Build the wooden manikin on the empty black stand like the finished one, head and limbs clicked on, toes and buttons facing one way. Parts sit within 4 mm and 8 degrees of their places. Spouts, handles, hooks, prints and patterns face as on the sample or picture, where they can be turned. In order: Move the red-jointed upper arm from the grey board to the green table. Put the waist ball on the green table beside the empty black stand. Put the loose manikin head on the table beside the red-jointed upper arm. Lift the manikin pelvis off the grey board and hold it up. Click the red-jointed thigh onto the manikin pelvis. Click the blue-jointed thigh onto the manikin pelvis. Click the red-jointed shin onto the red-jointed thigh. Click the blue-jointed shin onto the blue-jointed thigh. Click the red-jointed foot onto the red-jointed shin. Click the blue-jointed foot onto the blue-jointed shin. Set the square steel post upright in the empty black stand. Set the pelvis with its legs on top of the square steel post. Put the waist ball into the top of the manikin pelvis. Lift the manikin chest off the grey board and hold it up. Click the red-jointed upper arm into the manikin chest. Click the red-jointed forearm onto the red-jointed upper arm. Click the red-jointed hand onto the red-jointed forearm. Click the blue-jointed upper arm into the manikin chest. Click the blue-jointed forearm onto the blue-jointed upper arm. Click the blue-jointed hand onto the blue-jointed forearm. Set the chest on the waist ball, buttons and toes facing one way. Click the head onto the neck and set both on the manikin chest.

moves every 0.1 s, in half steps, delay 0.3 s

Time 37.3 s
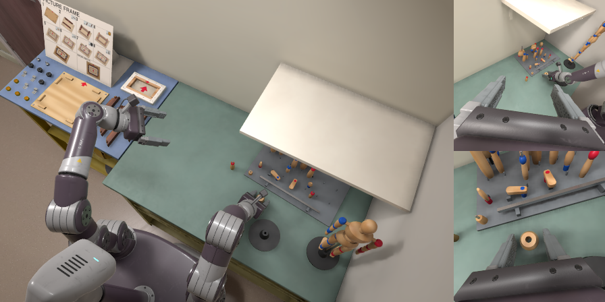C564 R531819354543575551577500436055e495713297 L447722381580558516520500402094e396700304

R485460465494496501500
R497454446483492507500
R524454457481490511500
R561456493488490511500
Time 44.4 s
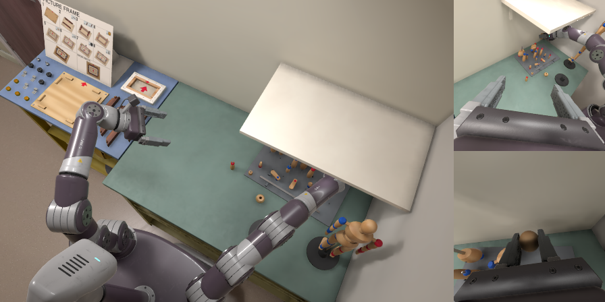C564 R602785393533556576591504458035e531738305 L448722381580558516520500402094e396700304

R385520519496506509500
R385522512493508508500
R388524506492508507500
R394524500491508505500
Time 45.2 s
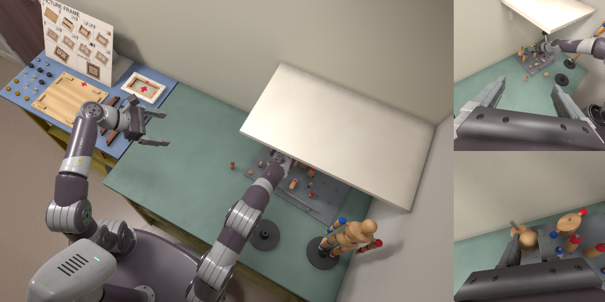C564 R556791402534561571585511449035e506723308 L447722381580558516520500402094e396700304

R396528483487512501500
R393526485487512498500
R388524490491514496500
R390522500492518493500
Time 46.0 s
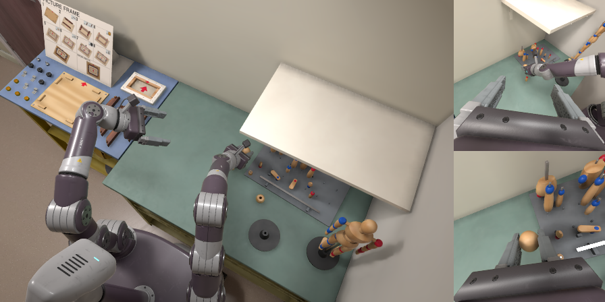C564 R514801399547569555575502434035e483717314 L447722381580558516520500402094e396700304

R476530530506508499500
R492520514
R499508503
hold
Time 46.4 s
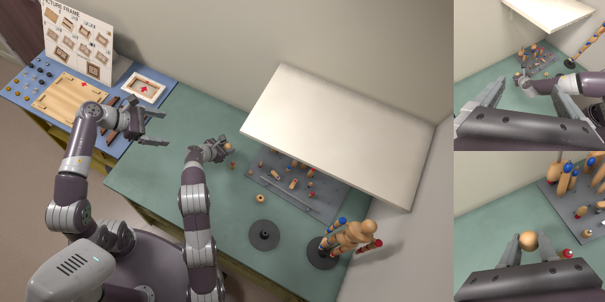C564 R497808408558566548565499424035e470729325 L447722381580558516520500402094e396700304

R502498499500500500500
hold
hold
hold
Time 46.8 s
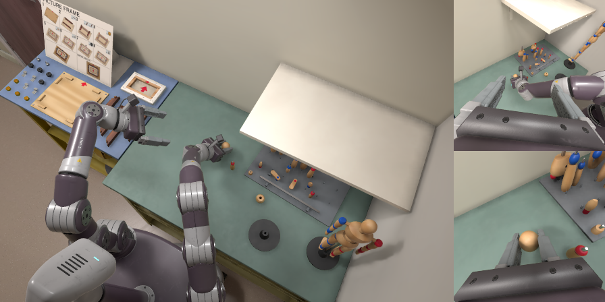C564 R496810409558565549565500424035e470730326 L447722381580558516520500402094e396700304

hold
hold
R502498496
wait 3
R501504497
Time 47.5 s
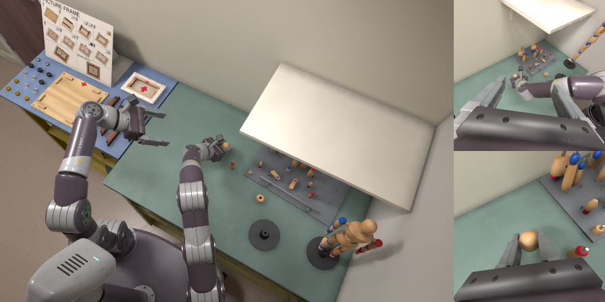C564 R497810409558565549565499424035e470730326 L447722381580558516520500402094e396700304

R501510497
R501514497
R502514499
R501516497
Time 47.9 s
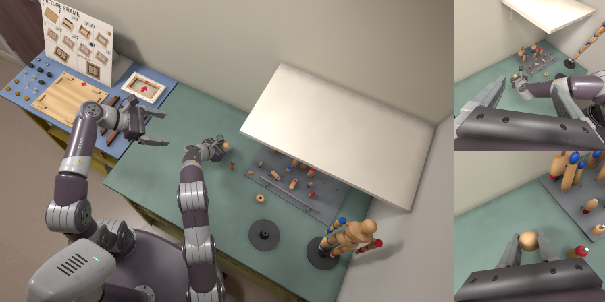C564 R497811409558565549565499424035e470731326 L447722381580558516520500402094e396700304

R501516497
R501514497
R501508497
R501504497
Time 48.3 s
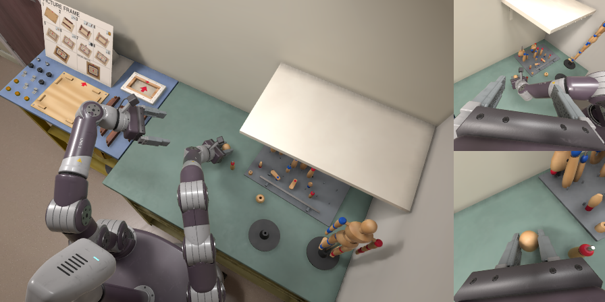C564 R497815409558565549565499424035e470732327 L447722381580558516520500402094e396700304

hold
hold
R501504497498500501521
hold
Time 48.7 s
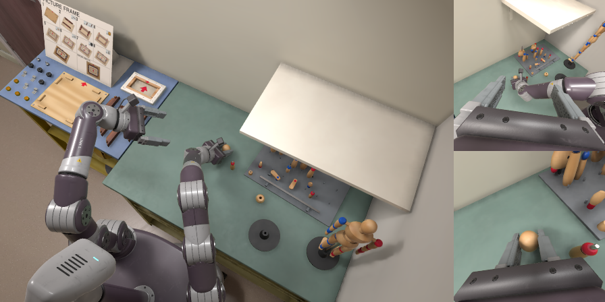C564 R497816409558565549565500424035e470734328 L447722381580558516520500402094e396700304

hold
hold
R497494495
R488482486
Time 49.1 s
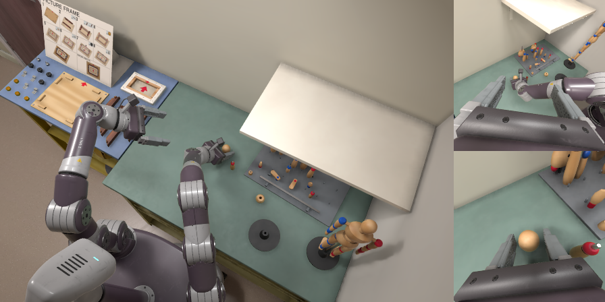C564 R497817409558565549565499424056e470734328 L447722381580558516520500402094e396700304

R475464480503500501500
R465434490510492506500
R458412508517484509500
R463398528521478513500
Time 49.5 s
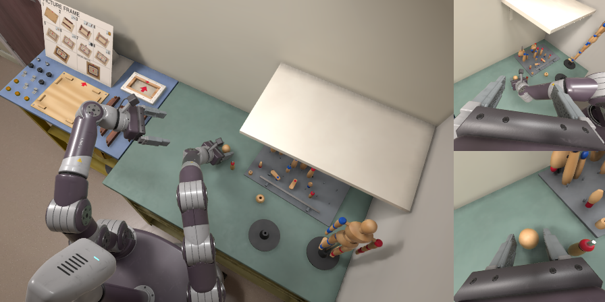C564 R494814407558565549565500424056e469731326 L447722381580558516520500402094e396700304

R472396539524474514500
R478396542526472513500
R476394539525470511500
R475388533527468510500
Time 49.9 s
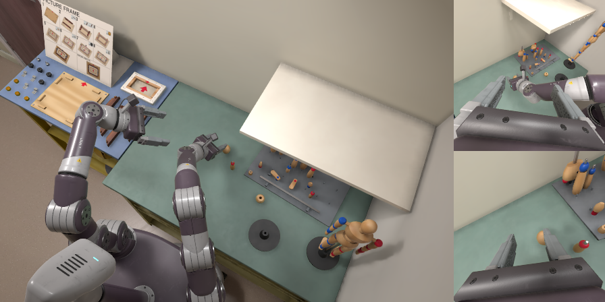C564 R487797411547562563573513433056e469723319 L447722381580558516520500402094e396700304

R477384524526468509500
R477382516524466505500
R476382507521466504500
R476382498520464503500
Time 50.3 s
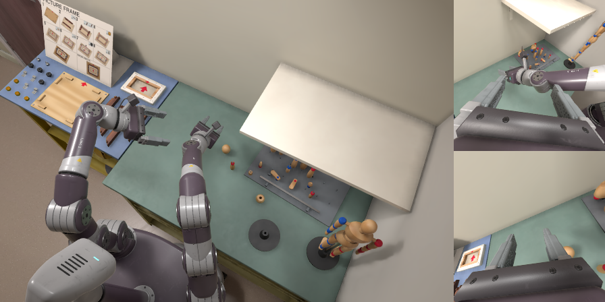C564 R482775419526552581584530454056e473715311 L447722381580558516520500402094e396700304

R477382488518464499500
R480394477516466496500
R482404471513470495500
R482408464512470493500
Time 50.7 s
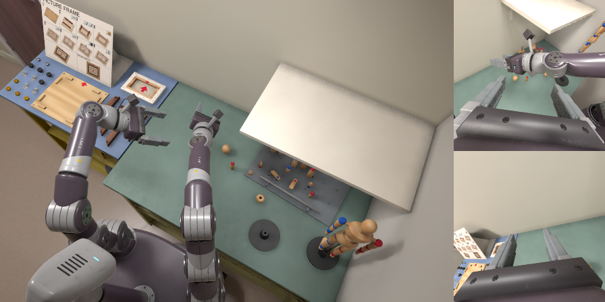C564 R477751420504540592591537480056e477708302 L447722381580558516520500402094e396700304

R480406449510466490500
R483408434508464486500
R487414420504464482500
R491426411499466478500
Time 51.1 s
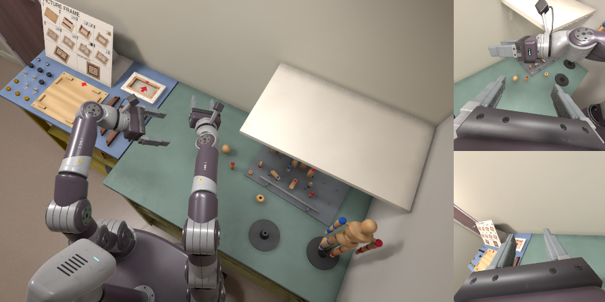C564 R472729413481531593594532508056e480703290 L447722381580558516520500402094e396700304

R497438401495468475500
R503452392491472473500
R510464388486478471500
R515476388483482470500
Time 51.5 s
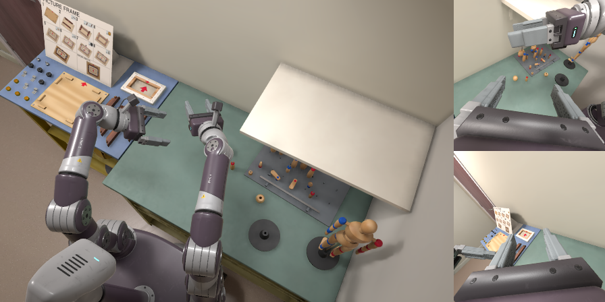C564 R470713395464534587593518532056e481699276 L447722381580558516520500402094e396700304

R518486398482488473500
R518494418484492479500
R514496444487496485500
R508498470492498491500
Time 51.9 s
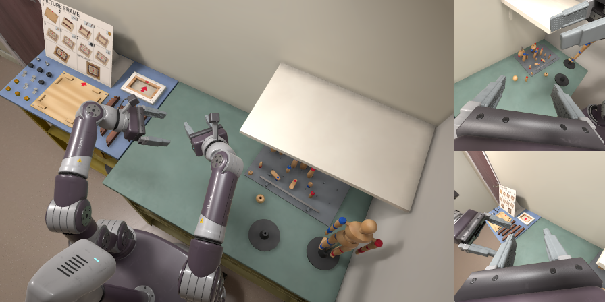C564 R473708375461548579591505542056e480698266 L447722381580558516520500402094e396700304

R503500489
R501502497
hold
hold
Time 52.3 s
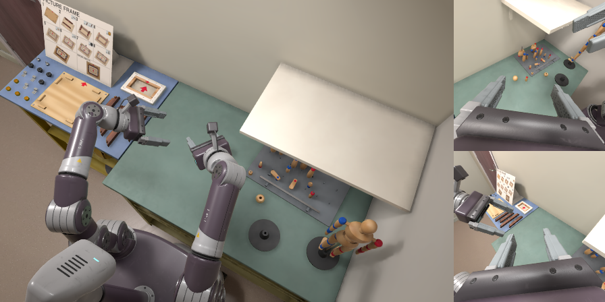C564 R475707365464557574590500544056e478698260 L447722381580558516520500402094e396700304

hold
hold
R500498500
hold
R500500500
R500500500
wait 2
B500492500
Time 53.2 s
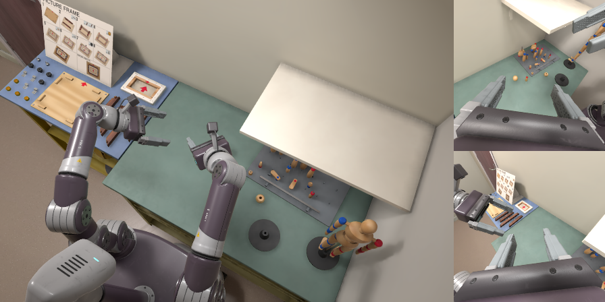C564 R475707365464557574590500544056e478698260 L447722381580558516520500402094e396700304

B500477499
B500460499
B499450498
B499449498
B499455498
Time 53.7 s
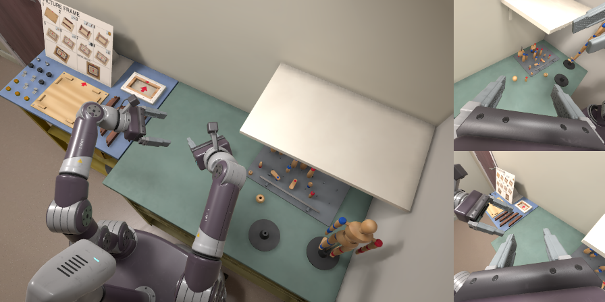C564 R477708364464558573590499544056e482698258 L449722380581557516520499402094e399700303

B500468499
B500486500
hold
hold
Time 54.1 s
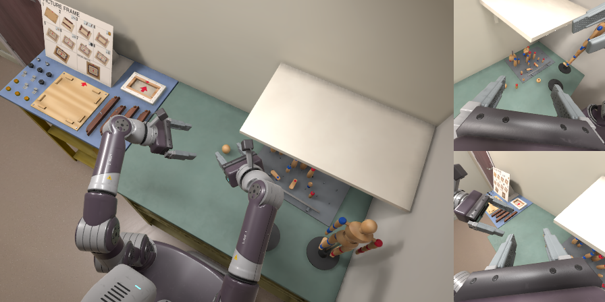C564 R498707352464557574590500544056e499698248 L470722368580558516519500402094e417700293

hold
hold
hold
hold
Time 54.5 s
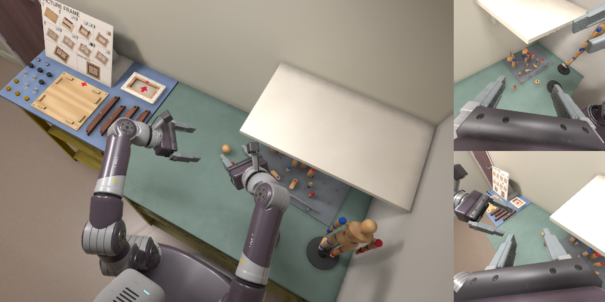C564 R499708352464557574590500544056e503698246 L471722368580557516519500402094e420700291

hold
hold
hold
hold
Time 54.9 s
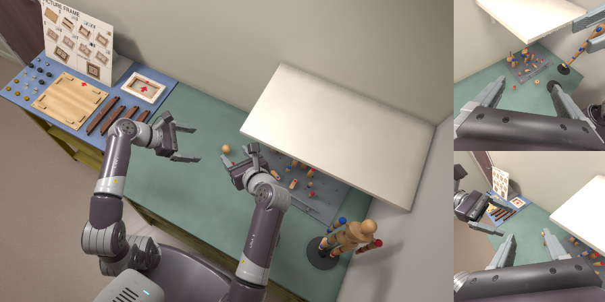C564 R500707351464557574590500544056e502698246 L472722367580558516519500402094e420700291

R489510485498502501500
R479526475499506503500
R474556475499516505500
R481584483495526507500
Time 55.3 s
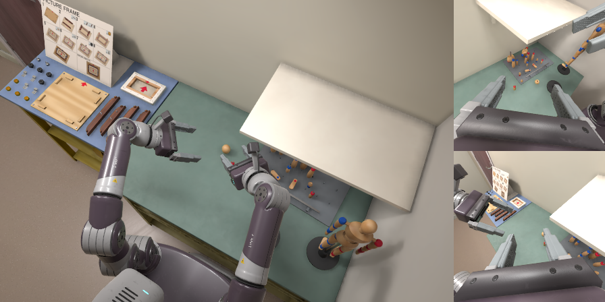C564 R499708351464557574590500543056e502698245 L472722367580558515519500402094e420700291

R495600499495532507500
R509602516498534508500
R519602528500534507500
R525600536501532506500
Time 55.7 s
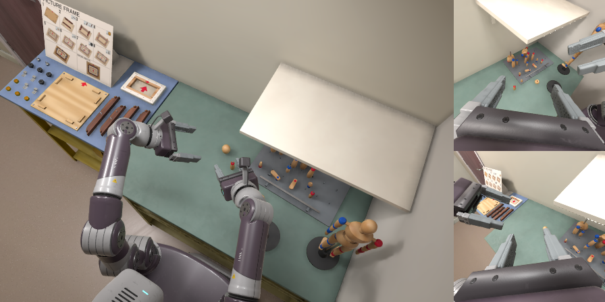C564 R495724347474558578596505528056e501699235 L472722367580558515519500402094e420700291

R529596543505532504500
R532590548507530505500
R531572547508524502500
R531554542507520500500
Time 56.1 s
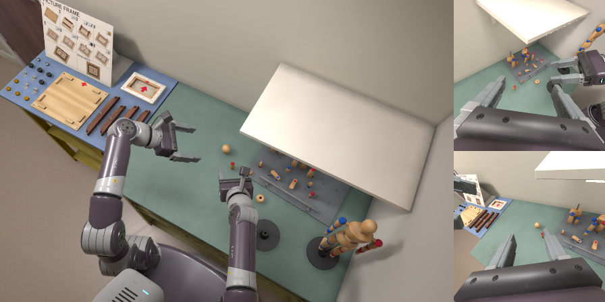C564 R499743353488556582599509508056e502699236 L472722367580558516519500402094e420700291

R531546538507518500500
R535550545507520500500
R547556558510524497500e501520582 Le500498500
R558560568509526495500
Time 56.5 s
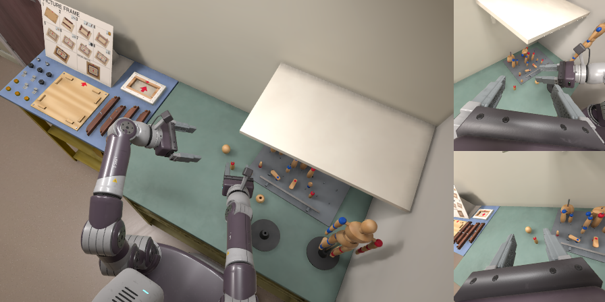C564 R506758363503552586599510490056e503698251 L472722367580558516519500402094e420700291

R565560573509526495500
R567554572508524493500
R570552570507524492500
R576550567506524490469
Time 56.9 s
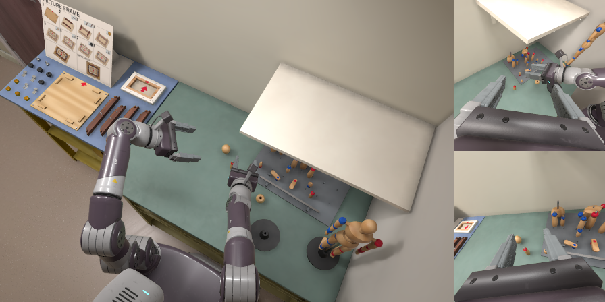C564 R514769374517547587597509476056e503701264 L472722367580558516519500402094e420700291

R580548567504522491500
R580544567500520493500
R583540568499520494500
R579534565499516494500
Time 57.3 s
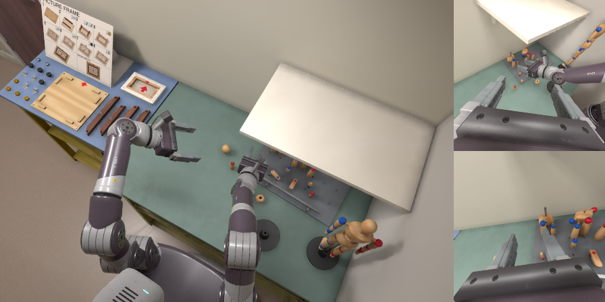C564 R529780389533542584592505461036e505709285 L472722367580558516519500402094e420700291

R571524559500512496500
R554516550
R536508535501504497500
R520500519
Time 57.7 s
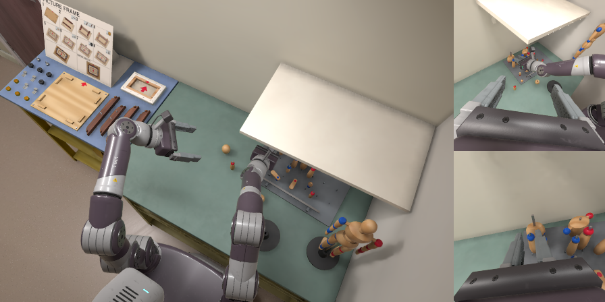C564 R545788403545542579587500451025e510720301 L472722368580558516519500402094e420700291

R509496508
hold
hold
hold
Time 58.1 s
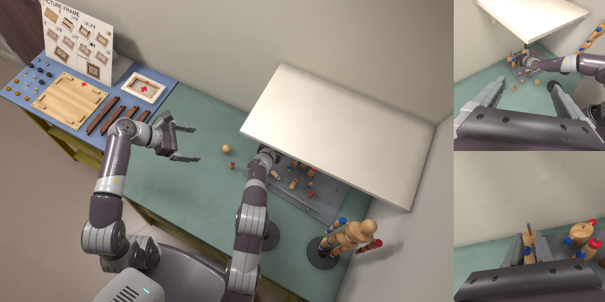C564 R551790409547541578586499448025e513727307 L472722367580558516519500402094e420700291

hold
hold
hold
R500498496
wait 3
R509504511
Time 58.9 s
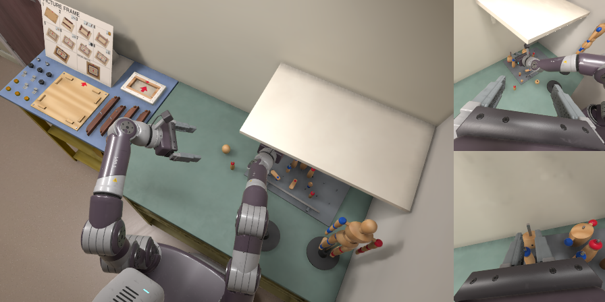C564 R551790409547541578586499448025e514727308 L472722367580558515519500402094e420700291

R516512523
R520518530
R519518533
R518516531
R515512526
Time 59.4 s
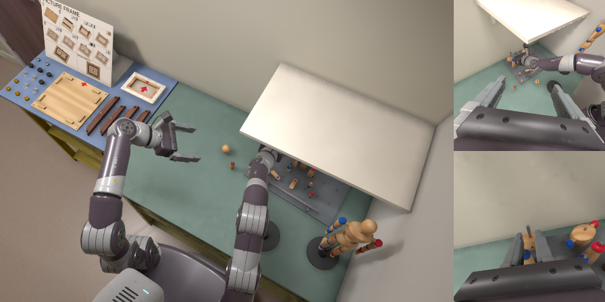C564 R553791412548541578586499448025e515730310 L472722367580558516519500402094e420700291

R512510521
R510506513
R506502506
hold
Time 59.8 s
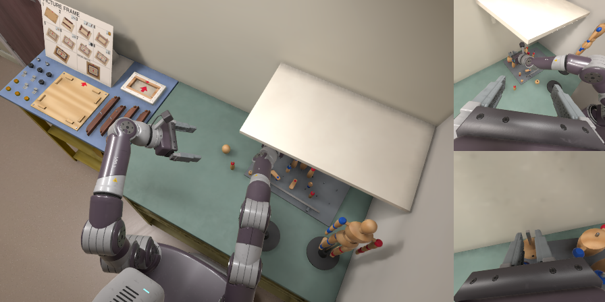C564 R557795419547541578586499448025e517736314 L472722367580558516519500402094e420700291

hold
R499498498500498500475
hold
hold
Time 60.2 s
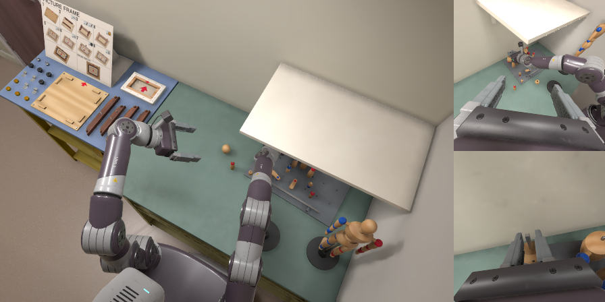C564 R558796421547541578586499448025e518739316 L472722367580558515519500402094e420700291

hold
hold
R501490497
R501478497
R501464497
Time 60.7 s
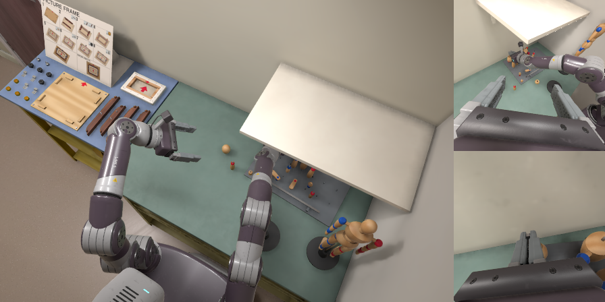C564 R558796421547541578586499449007e518739316 L472722367580558515519500402094e420700291

R500456496
R500458496
R499466498
R499482498
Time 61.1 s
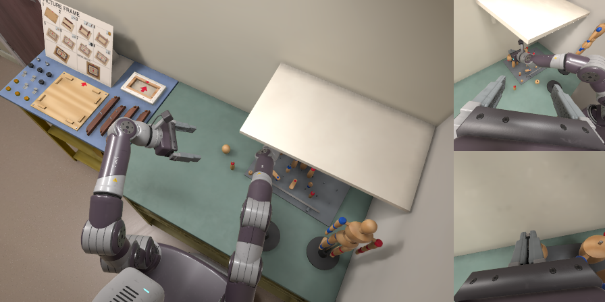C564 R558792421547541578586499449007e518737315 L472722367580558515519500402094e420700291

hold
hold
hold
R490488499501498506500 L504510502495496496500
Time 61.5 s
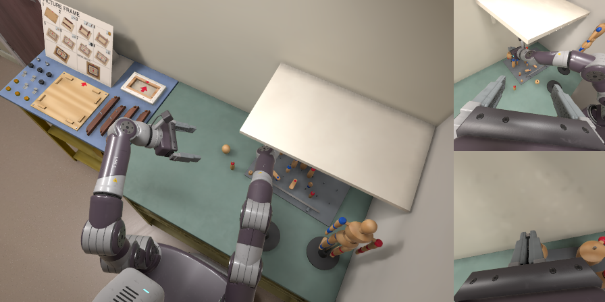C564 R558786421547541578586499449007e517734313 L472722367580558515519500402094e420700291

R479480500501492513500 L509526508489492493500
R470480501501486522500 L522546522480488486500e501496522
R470484501503482529500 L535560533476486482500e503494537
R487482498506480531500 L547568542475484480500e506496550
R508480491511482531500 L553570544478486482500
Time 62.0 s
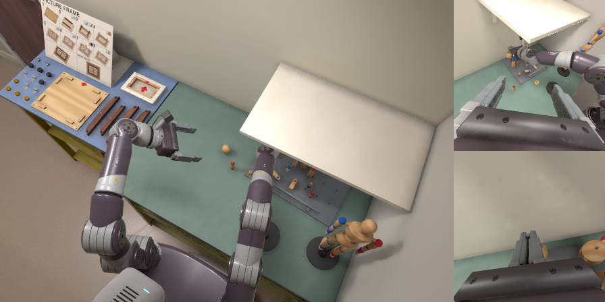C564 R555784421541544580588505452007e517731312 L473726369582555515522494403094e420700293

R544474477516486523500e540524465 L560572544480486486500e507504535
R578466467521492516500 L563574542482486489500
R600470457520498507500 L569576539485488495500
R608476454515504498500 L574576536487492498500
